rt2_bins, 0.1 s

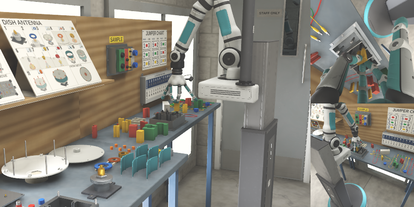R 377 -7 143, 0 0 -100, -7 100 0, 9, tips 0 -12 146, 104 -33 137, 8 11 146, -7 10 146, -98 -31 140. Base. Camera -515 1938 540, 46 -87 -19, -88 -47 0

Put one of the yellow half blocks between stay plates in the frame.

0 128 128 127 129 129 132 255 128 128 128 128 128 128 128 128 128 128 128 128 128 128 128 128 128 128
